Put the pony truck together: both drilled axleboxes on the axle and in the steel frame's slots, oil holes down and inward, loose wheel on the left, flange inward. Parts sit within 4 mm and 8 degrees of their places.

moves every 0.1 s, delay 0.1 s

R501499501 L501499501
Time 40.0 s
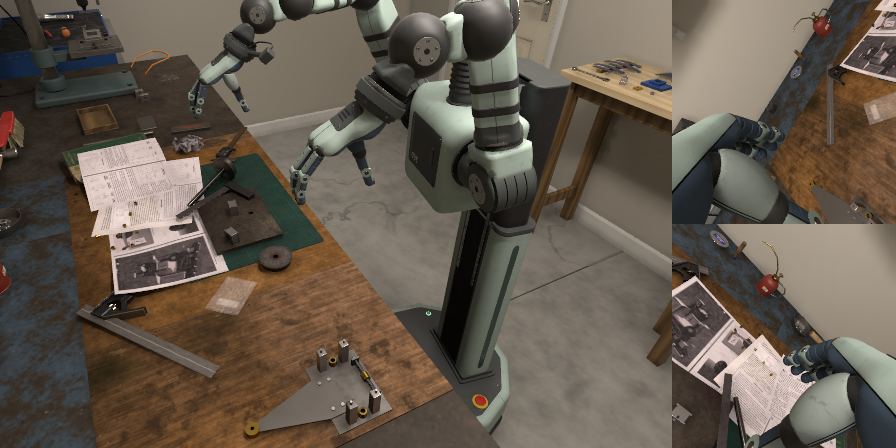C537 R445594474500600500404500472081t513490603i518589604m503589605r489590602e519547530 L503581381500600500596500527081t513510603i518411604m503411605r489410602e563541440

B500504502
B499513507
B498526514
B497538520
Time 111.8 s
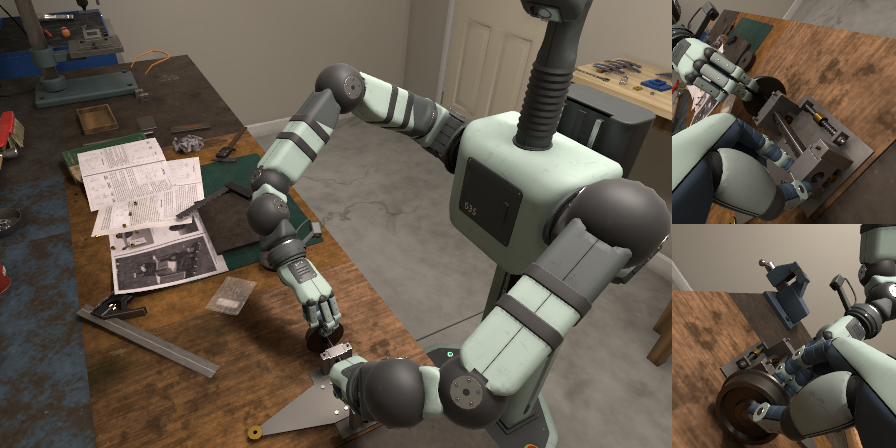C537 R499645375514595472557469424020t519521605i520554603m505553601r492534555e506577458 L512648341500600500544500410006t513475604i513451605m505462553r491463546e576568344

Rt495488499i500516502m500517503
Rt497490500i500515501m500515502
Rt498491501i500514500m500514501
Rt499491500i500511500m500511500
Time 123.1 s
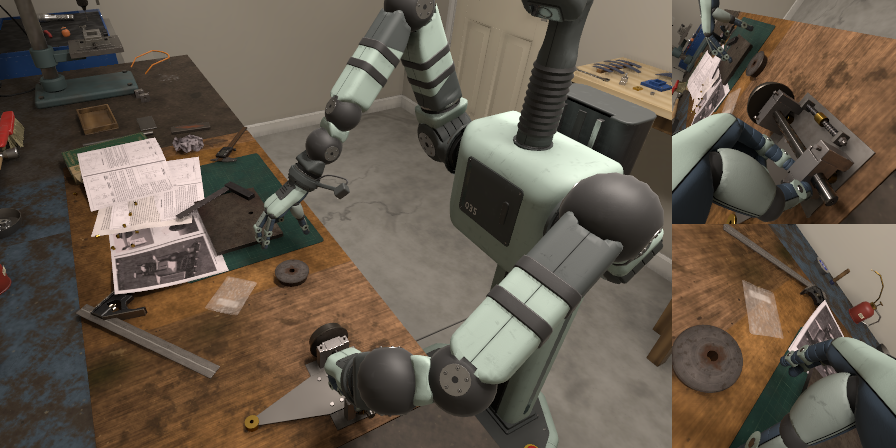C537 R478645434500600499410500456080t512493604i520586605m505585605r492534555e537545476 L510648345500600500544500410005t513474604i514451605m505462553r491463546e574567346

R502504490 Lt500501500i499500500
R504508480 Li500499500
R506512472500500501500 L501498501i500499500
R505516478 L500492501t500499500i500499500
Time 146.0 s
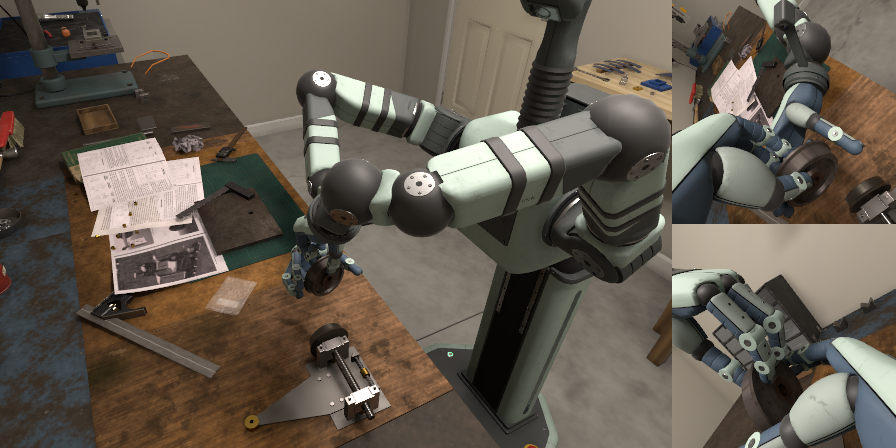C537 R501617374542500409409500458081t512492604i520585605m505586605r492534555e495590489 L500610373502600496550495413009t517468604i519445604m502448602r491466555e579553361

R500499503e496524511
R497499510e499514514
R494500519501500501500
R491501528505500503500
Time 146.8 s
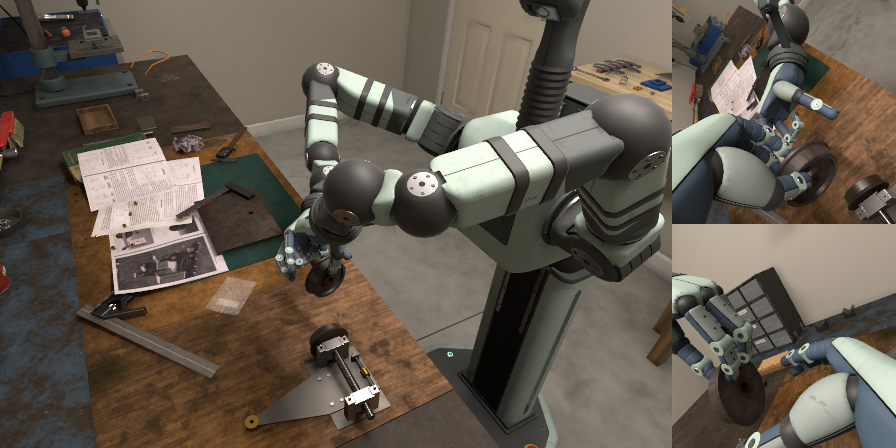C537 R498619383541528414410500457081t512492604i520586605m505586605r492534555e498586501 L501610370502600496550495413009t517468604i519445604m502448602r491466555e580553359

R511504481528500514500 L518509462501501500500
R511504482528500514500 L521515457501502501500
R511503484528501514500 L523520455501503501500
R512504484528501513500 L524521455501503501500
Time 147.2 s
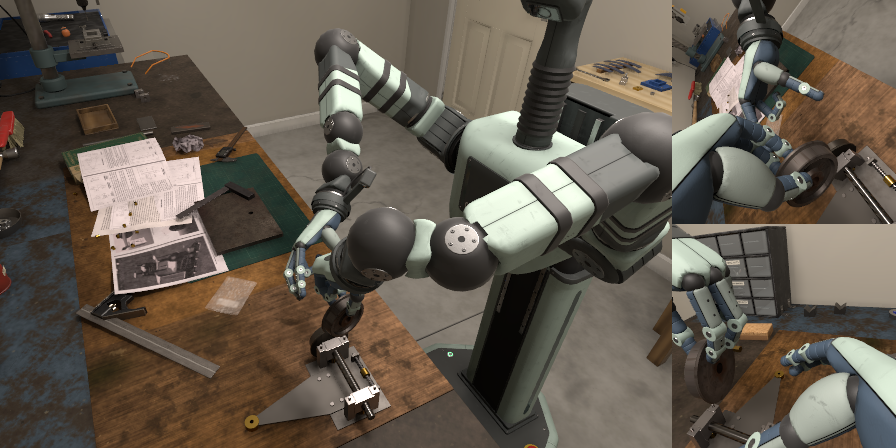C537 R502622376533563430410499456081t512492604i520586605m505586605r492534555e505570489 L508615355501600497548497412009t517468604i519445604m502448602r491466555e583555354

R512506483528501513500 L524521455501503501500
R512508482528500514500e537482441 L523521456501503500500
R512512480526500513500 L521522461501503500500
R514521476520500510500 L518526471501502500500
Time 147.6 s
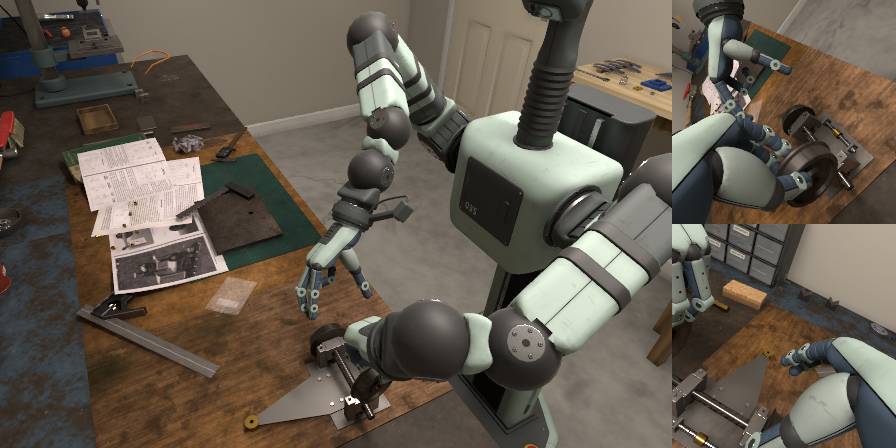C537 R506627368516593466410500457081t512492604i520586605m505586605r492534555e525556459 L519627334500600499544499410009t517468604i519445604m502448602r491466555e587563341

R514527477513500506500 L513529482
R510523484506500503500 L508528491500501500500
R505514492e500513483 L505525496
Re496509493 L503518499
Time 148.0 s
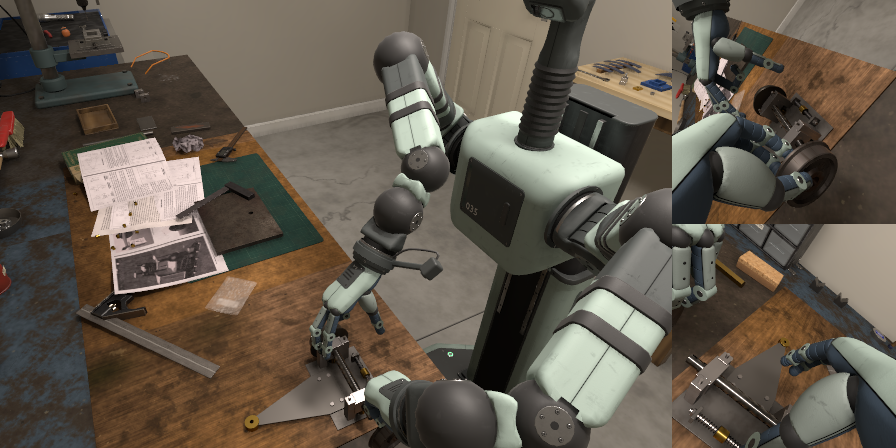C537 R510637360510597478410500457081t512492604i520586605m505586605r492534555e531560446 L523638327500600500542500409009t517468604i519445604m502448602r491466555e586567338

R502500501 L502511500
L502504501
hold
hold
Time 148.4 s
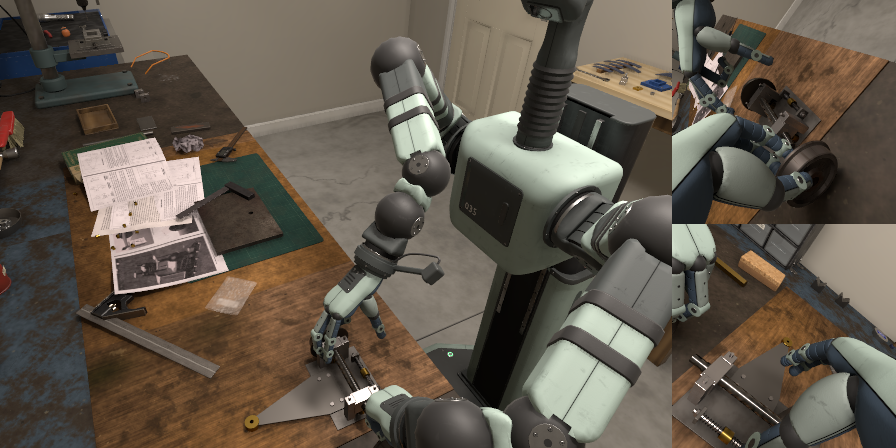C537 R511637360510597478410499457081t512492604i520586605m505586605r492534555e531562444 L523643327500600500542500409009t517468604i519445604m502448602r491466555e584569338

R500500502
hold
hold
R500499503 L501497502
R499499503 L501497503
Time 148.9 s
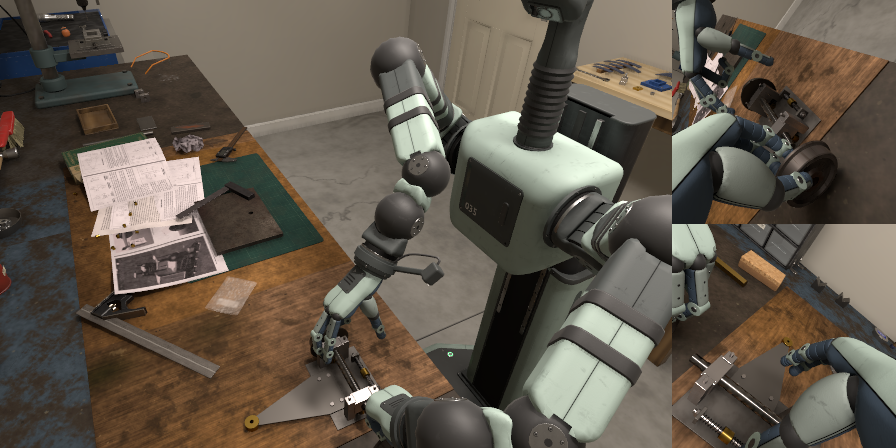C537 R511638360510597478410499457081t512492604i520586605m505586605r492534555e530562444 L523643327500600500542500409009t517468604i519445604m502448602r491466555e584569338

L500497503
hold
hold
hold
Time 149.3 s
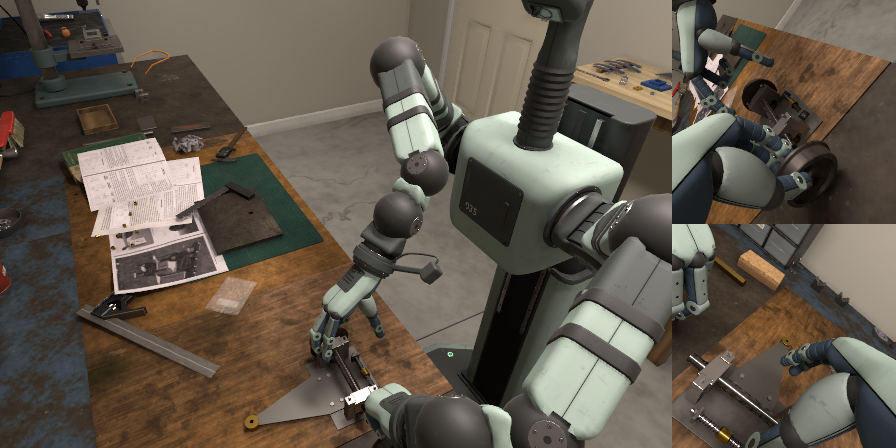C537 R510637360510597478410499457081t512492604i520586605m505586605r492534555e530562445 L523642327500600500542500409009t517468604i519445604m502448602r491466555e584569338

Rm500497500
Rt500499500i497501500m499484497
Rt500498499i495502499m499462485
Rt500497499i494502499m500456465
R501499502m501468462
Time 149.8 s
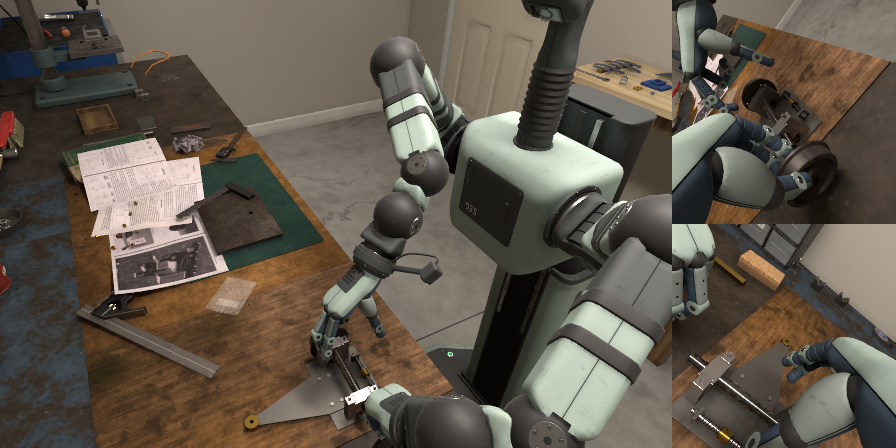C537 R510637360510597478410499457074t512491604i517588605m504569602r492534555e530562445 L523642327500600500542500409009t517468604i519445604m502448602r491466555e584569338

hold
Ri499503499
Rm500499496
hold
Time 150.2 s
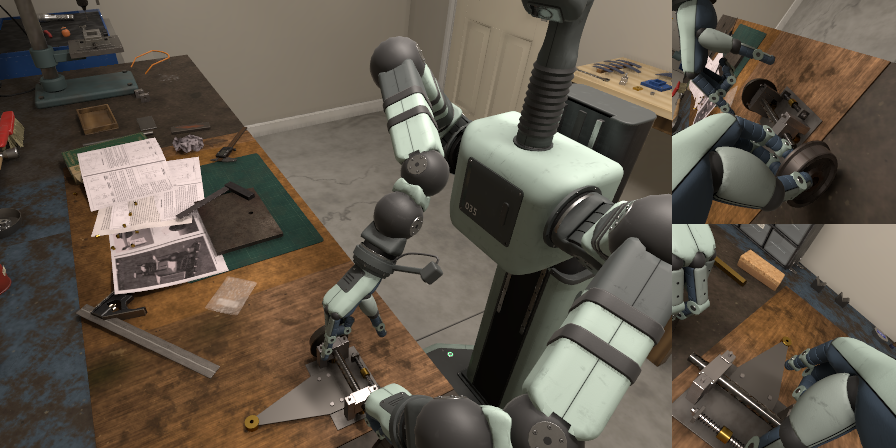C537 R510637360510597478410499457060t512490603i513588604m505537564r492534555e530561445 L523642327500600500542500409009t517468604i519445604m502448602r491466555e584569338

hold
Rt501505501i500499500 L500497503498501499500
Rt500509501i499496501 L499497504497502497500
Rt500511501i499493501 L497497507496502496500
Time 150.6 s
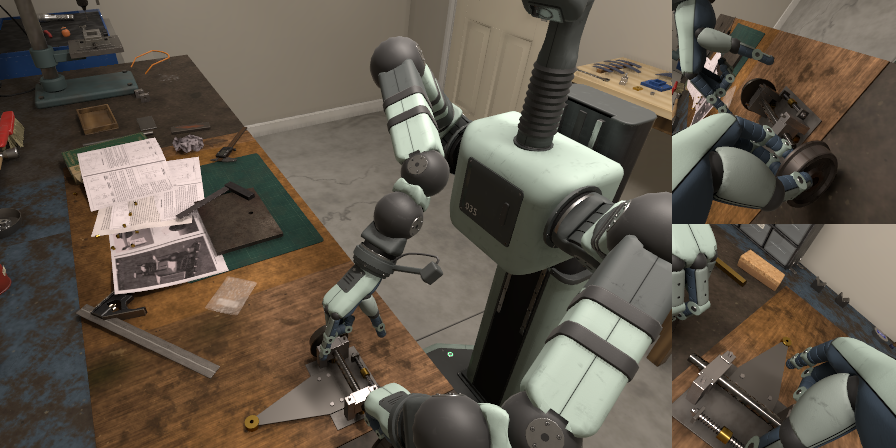C537 R510637360510597478410499457055t513494604i513587604m505536563r492534555e530561445 L523642327502600498541497409009t517468604i519445604m502448602r491466555e583568339

R500501502t500511500i500491501 L496497508495503495500
R499505500t500511500i500489500 L496497508495503495500
R497511498t500511500i500489500 L496498507495503495500
R496516496t500512500i500489500 L497498507495503495500
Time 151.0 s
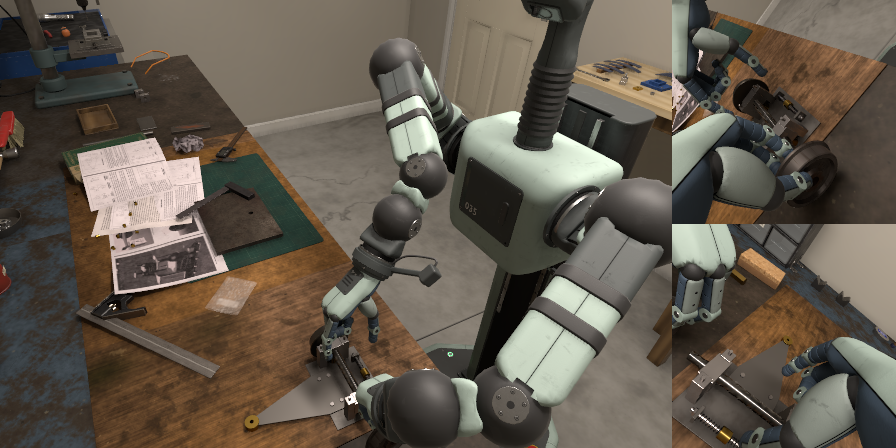C537 R509640360510597478410499457036t513507604i512575605m505536563r492534555e530563443 L521642330509599490537488408009t517468604i519445604m502448602r491466555e578567343

R495518497500500500500t500508500i500489500 L497498507495503495500
R497518499t500504500i500493500 L497498507495503494500
R499515500t500502500i500495500 L496498508495503494500
R500512501t500502500i500496500 L496497508495504495500
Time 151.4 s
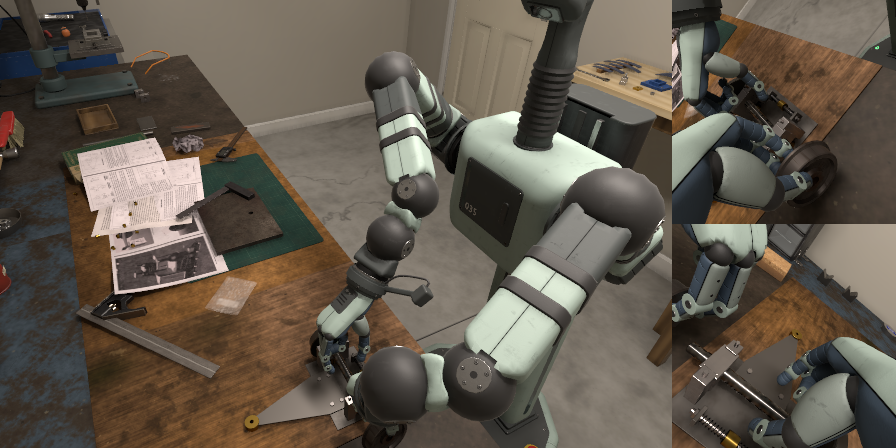C537 R508648358510597478410500457023t513515604i512565605m505536562r492534555e528567440 L519642332517597483531478408009t517468604i519445604m502448602r491466555e573566348

R500510501t500499500i500499500 L497497508495504495500
R501506501t501507499i501492499m500500499r500500499 L497498507495503496500
Rt500501500i500499500m500501500r500500501 L498498506496502497500
Rt500504500i500496500r500500501 L499498503498501498500
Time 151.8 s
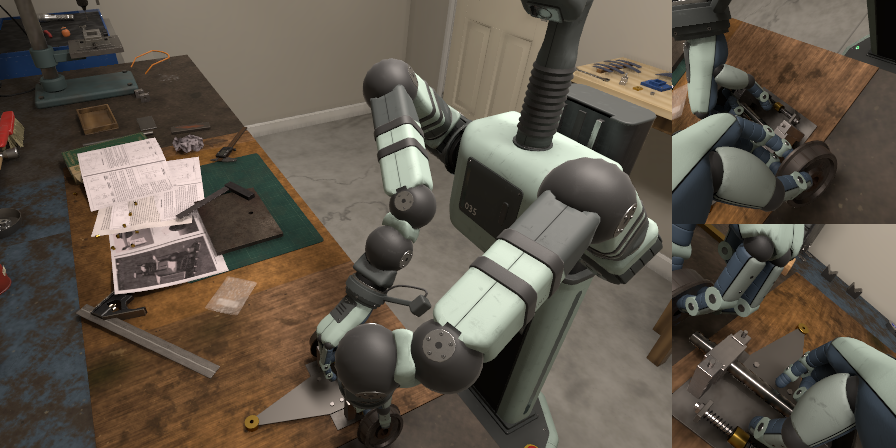C537 R508651358510597478410500457018t513518604i513560605m505536562r492534555e527569439 L518642333522595476526471408009t517468604i519445604m502448602r491466555e570566351

Rt500499501i500502501m500500501r500500501
Ri500501500
Rt500499500 L501498502
R501499502
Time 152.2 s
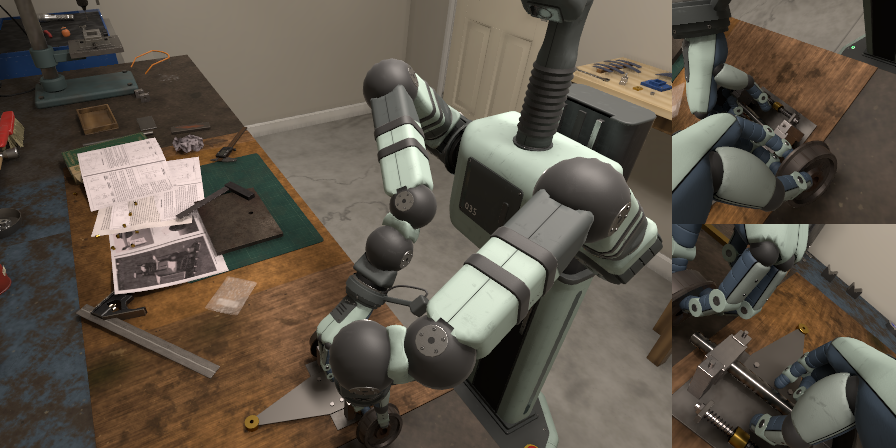C537 R508651358510597478410500457018t513518605i513561605m505536563r492534556e527569439 L518641334523594475525470408009t517468604i519445604m502448602r491466555e569566352

hold
hold
R501498502
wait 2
R501499501
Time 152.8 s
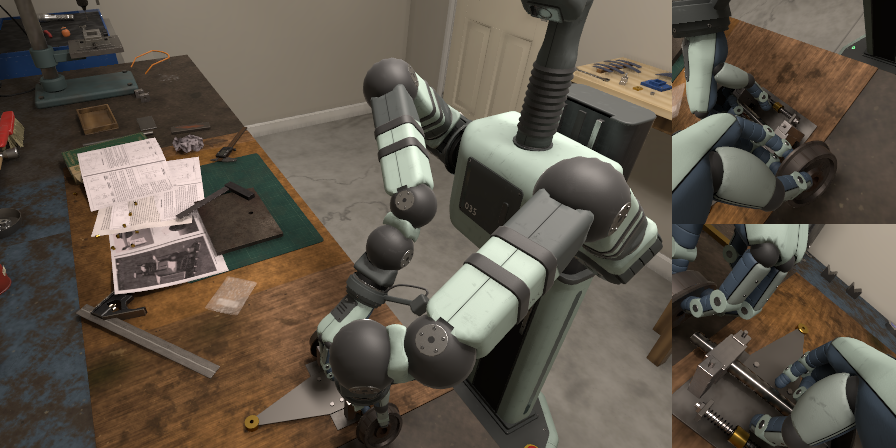C537 R508650358510597478410500457019t513518604i513561605m505536563r492534556e527569439 L518641334523594475525470408009t517468604i519445604m502448602r491466555e569566352

hold
Rt500504500i500498500
Rt500505500i500496500
Rt500505500
Rt500504500i500496500
Rt500504500i500496500
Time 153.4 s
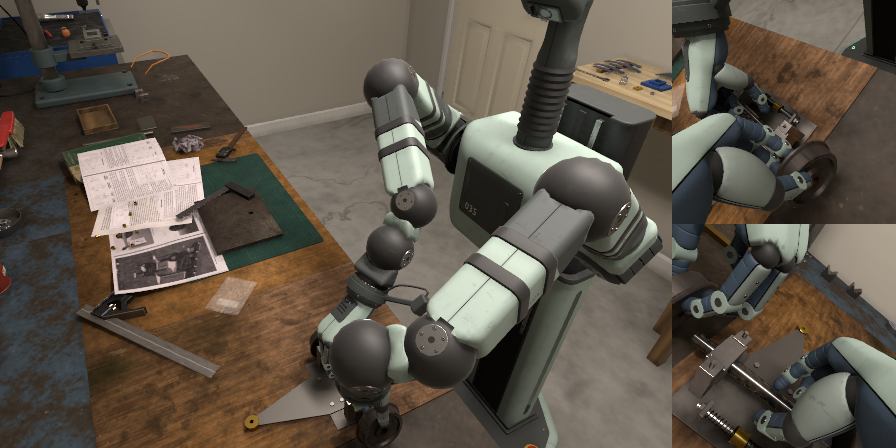C537 R508650358510597478410500457012t513523604i513558605m505536563r492534556e528569439 L518641334523594475525470408009t517468604i519445604m502448602r491466555e569566352

Rt500504500i500496500
Rt500504500i500496500
Rt500504500i500496500
Rt500504500i500496500
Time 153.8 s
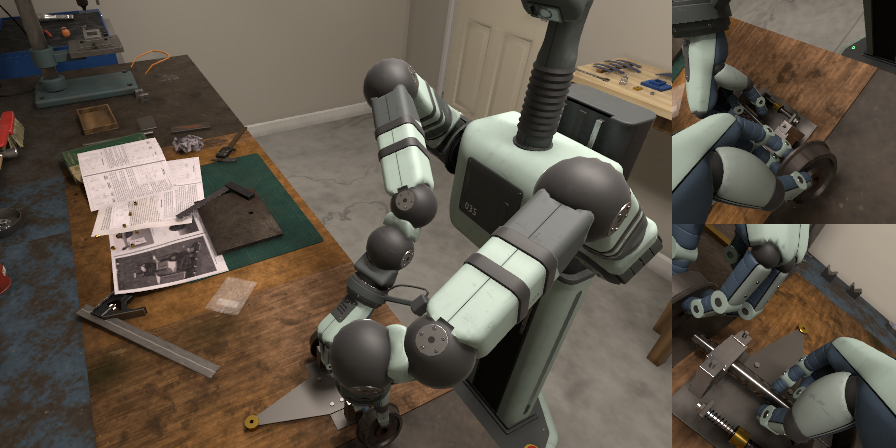C537 R508650358510597478410500457005t513527604i513553605m505536563r492534556e528569439 L518641334523594475525470408009t517468604i519445604m502448602r491466555e569566352

Rt499504500i500495500
Rt499504500i499500500
Rt500504499i500495499
Rt502515494i503484494m500500498r500500498
Rt503525488i505473487m500500497
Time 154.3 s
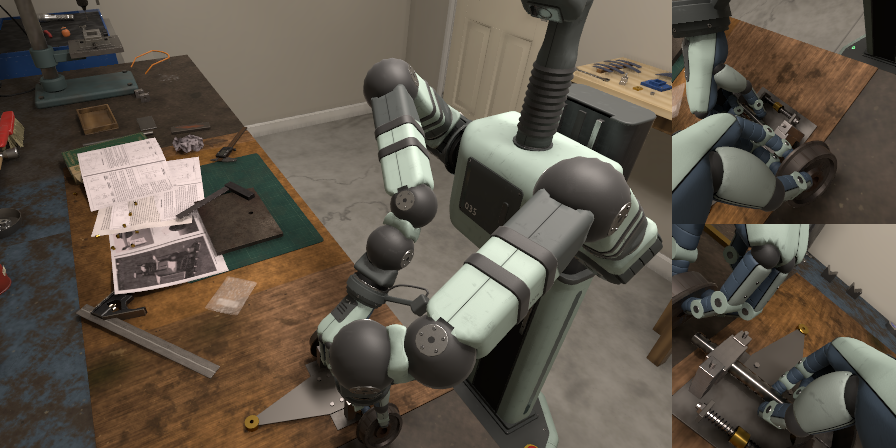C537 R508650358510597478410500457001t513530605i513552606m505536563r492534556e528569439 L518641334523594475525470408009t517468604i519445604m502448602r491466555e569566352

Rt504528485i506471484r500500497
Ri505471484m500500497
Rm500500497r500500498
Rr500500498
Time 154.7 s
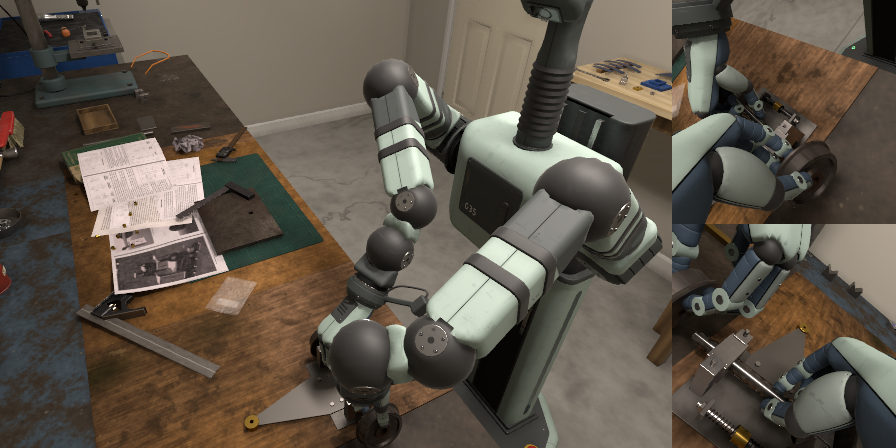C537 R508651358510597478410500457000t513532604i514549605m505537559r492534553e528569439 L518641334523594475525470408009t517468604i519445604m502448602r491466555e569566352

Rm500500497r500500498
hold
Rm500500497r500500498
R500497501
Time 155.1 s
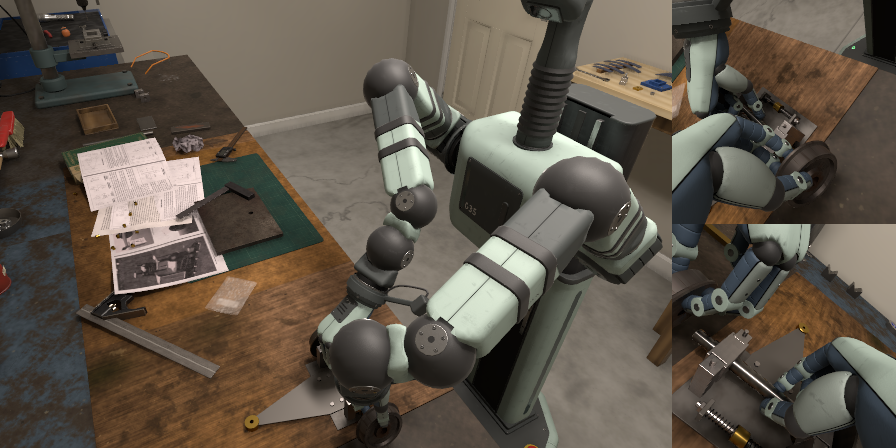C537 R508651358510597478410500457000t513532604i514549605m505537556r492534551e528569439 L518641334523594475525470408009t517468604i519445604m502448602r491466555e569566352

hold
Rm500501498r500501498
R501497500
hold
R501497501500500500500
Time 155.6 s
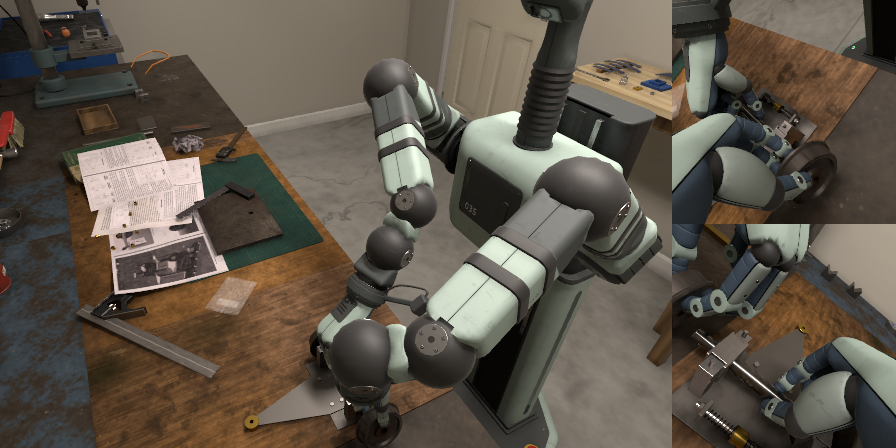C537 R508650358510597478410500457000t513532604i514549605m505538553r492535548e528569439 L518641334523594475525470408009t517468604i519445604m502448602r491466555e569566352

Rt504527486r500501499
R501496501
hold
R501496501
hold
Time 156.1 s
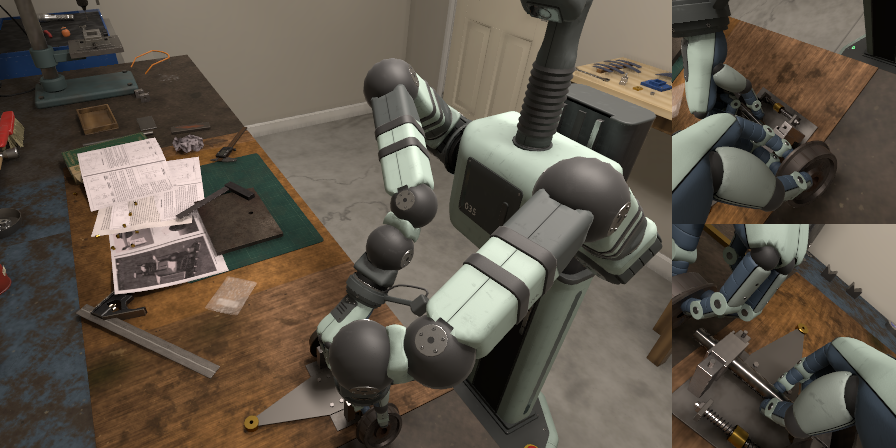C537 R508650358510597478410500457000t513532604i514549605m505538553r492536547e528569439 L518641334523594475525470408009t517468604i519445604m502448602r491466555e569566352

hold
hold
R501495502
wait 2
R501496502 L503498499
R500497502 L505498496
L506498494
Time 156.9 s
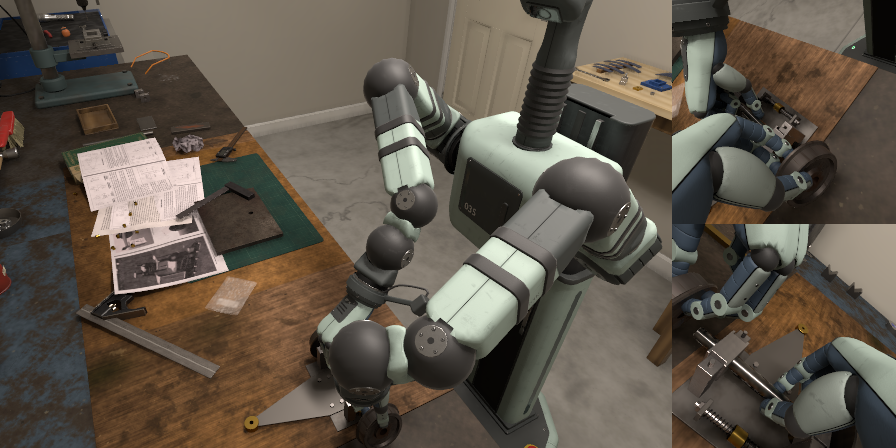C537 R508650358510597478410500457000t513532604i514549605m505538553r492536547e528568439 L518641333523594475525470408009t517468604i519445604m502448602r491466555e570566352

L506498494
hold
hold
hold
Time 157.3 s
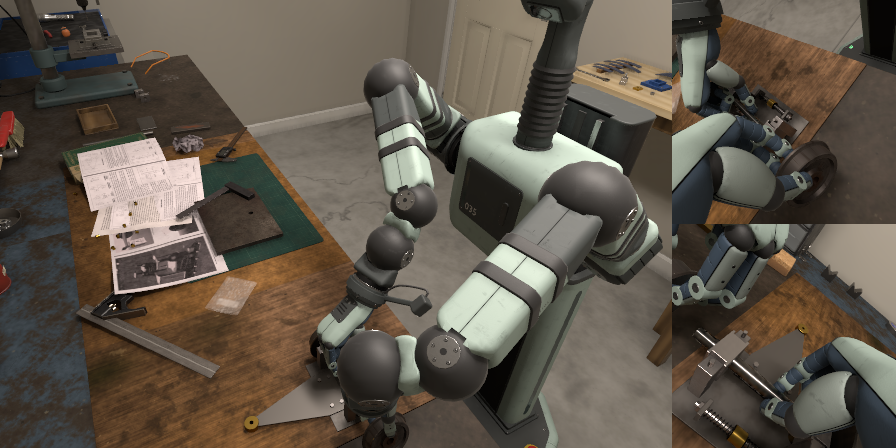C537 R508650358510597478410500457000t513532604i514549605m505538553r492536547e528568439 L520641330523594475525470408009t517468604i519445604m502448602r491466555e570567351

hold
hold
R501499502
hold
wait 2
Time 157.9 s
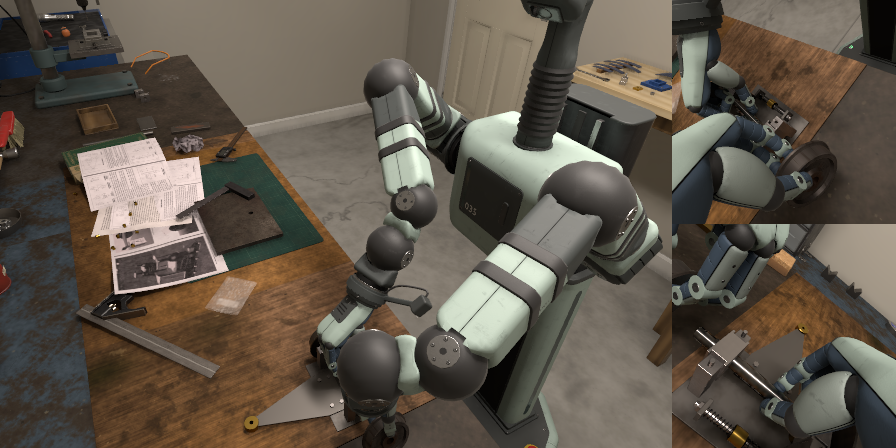C537 R508650358510597478410500457000t513532604i513550605m505538553r492536547e528569439 L520641330523594475525470408009t517468604i519445604m502448602r491466555e570567351

Rt503517493i503482492
Rt500503499i500497499
Rt500499500i500501500
hold
Rt500500499i501500500
Rt500499500i500500499
Rt500496500i500503500
Rt500490500i499508499m500500503r500499503
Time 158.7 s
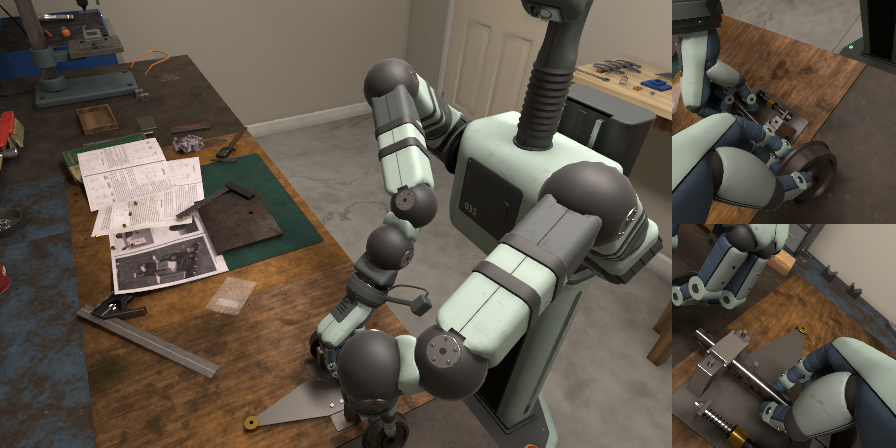C537 R508650358510597478410500457004t513529604i514553605m505538553r492536547e528569439 L520641330523594475525470408009t517468604i519445604m502448602r491466555e570567351

Rt500488500i499513499m500500504r500499504
Rt500489501i500511500m500499507r500499504
Ri500505501m500499506r500499505
Rr500499504
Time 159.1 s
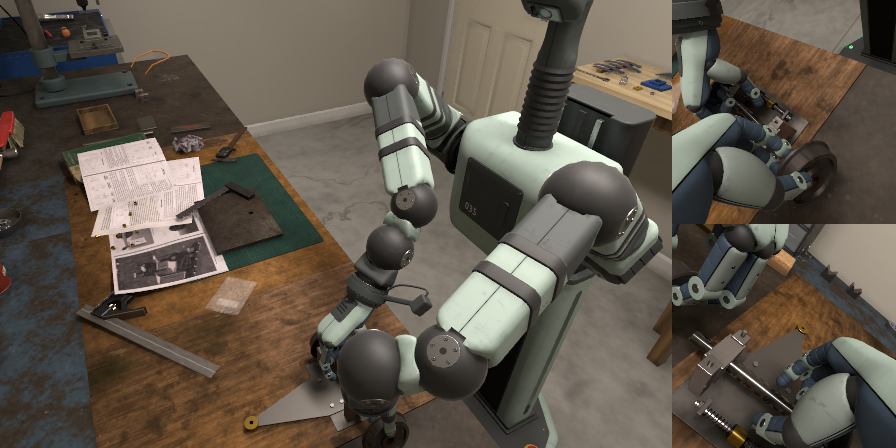C537 R508650358510597478410500457021t513517604i513564605m505537558r492534551e528568439 L520641330523594475525470408009t517468604i519445604m502448602r491466555e570567351

Rm500500503r500500504
Rr500500502
R501497502
R501491502
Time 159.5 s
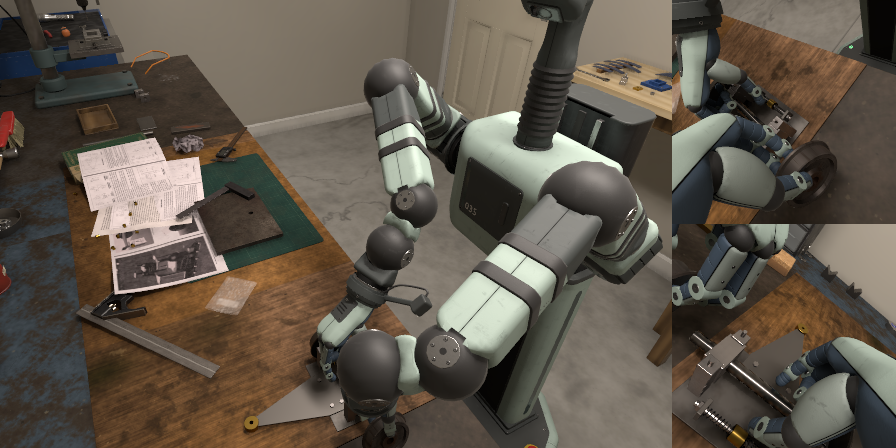C537 R508650358510597478410500457022t513515605i513564606m505537562r492534555e528569439 L520641330523594475525470408009t517468604i519445604m502448602r491466555e570567350

R500483502
R500475501
R501473501
R501479501
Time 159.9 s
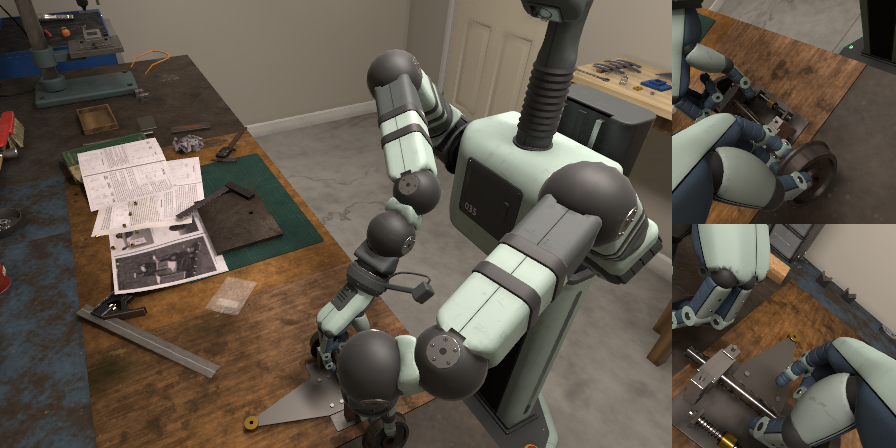C537 R508641358510597478410500457022t513515605i513564606m505537562r492534555e530564442 L520641330523594475525470408009t517468604i519445604m502448602r491466555e570567351

R501487502
hold
R500498502
hold
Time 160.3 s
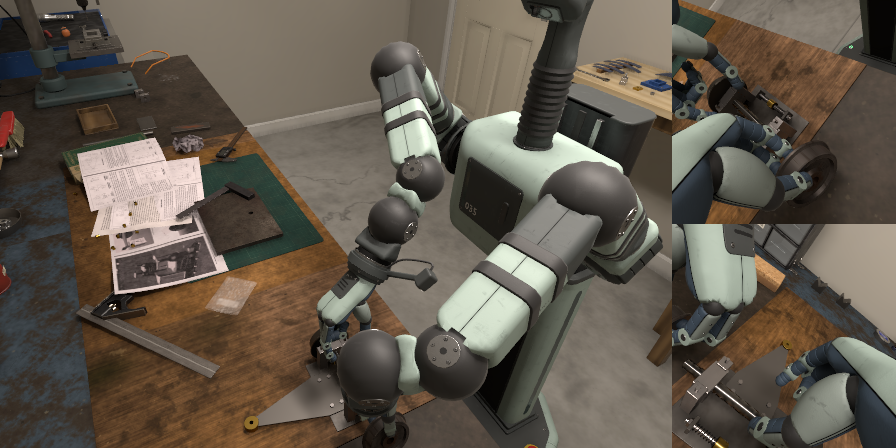C537 R508638358510597478410500457022t513515605i513564606m505537562r492534555e530563443 L520641330523594475525470408009t517468604i519445604m502448602r491466555e570567350

hold
hold
hold
R501500502
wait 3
R500506501t500502500i500498500 L500498503
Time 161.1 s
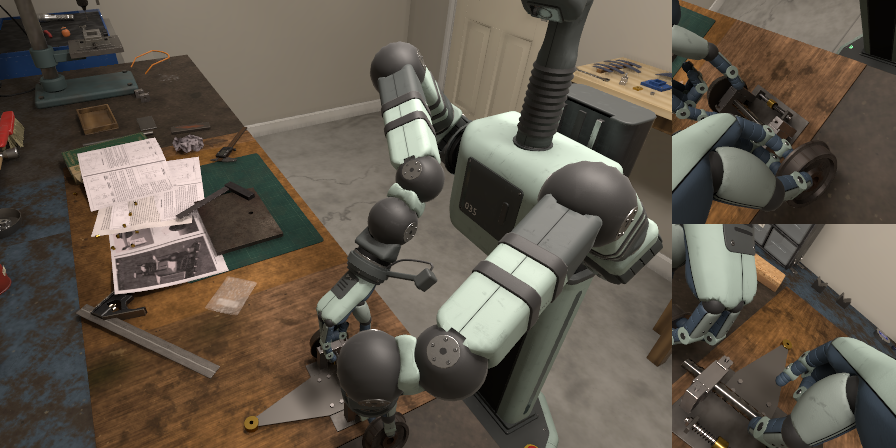C537 R508638358510597478410500457022t513515605i513564606m505537562r492534555e530563443 L520641330523594475525470408009t517468604i519445604m502448602r491466555e570567350

R500512501500501500500t500507499i500494499m500500499r500500499 L498499504501501500500
R500516501t500502500i500498500m500500501r499500500 L496500507
R501518501m500500501r500500501 L496501508502502500500
R501517501m500500501r500500501 L496500508
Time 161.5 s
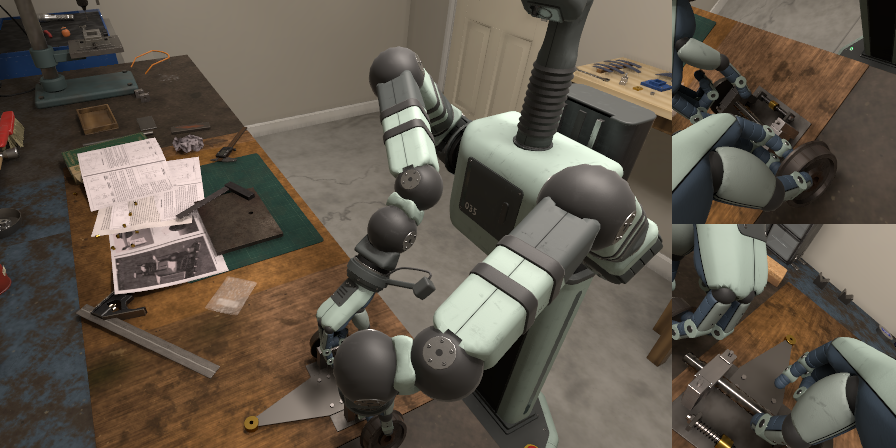C537 R508644358510597478409500458017t513519605i513561605m505536562r491534555e529566440 L518642332523594476524471407009t517468604i519445604m502448602r491466555e569568350

R501514501t500499500 L498499506501501500500
R501511501
R501509502
R501504502
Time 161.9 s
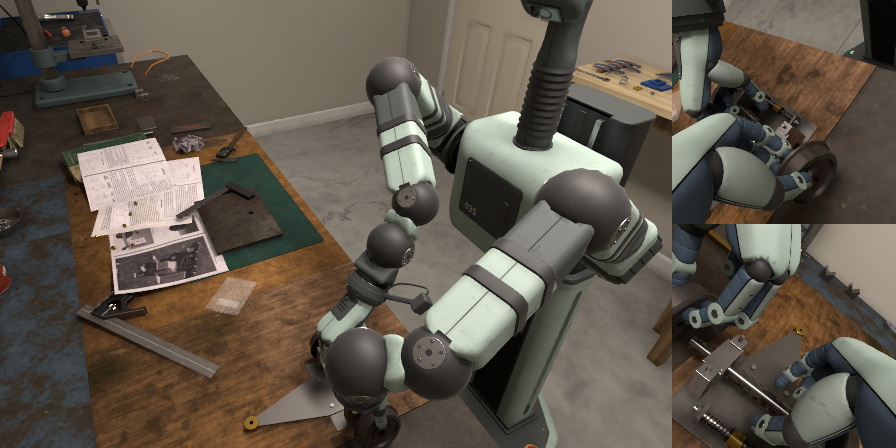C537 R508650358510597478409500458019t513518605i513561606m505536563r492534556e528569438 L517642333522595477522472406009t517468604i519445604m502448602r491466555e569569350

hold
R501499502
hold
Rt500503500i500497500
Rt500506500i500494500
